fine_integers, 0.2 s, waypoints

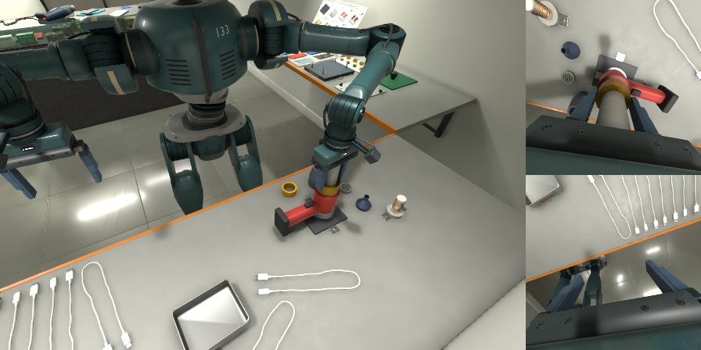R 333 -347 268, 0 0 -100, 0 -100 0, 110. L 431 233 151, -1 1 -100, 21 -98 -1, 57. Base. Camera 824 -104 642, -67 26 -69, 36 93 -1
33250,-34731,26764,31414,3,-7,11000,43147,23342,15082,-31150,-3231,120,5702,0,0,0

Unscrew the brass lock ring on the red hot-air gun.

33235,-34727,26791,31410,6,7,11000,43174,23383,15097,-30650,-6471,135,4548,12,-25,1
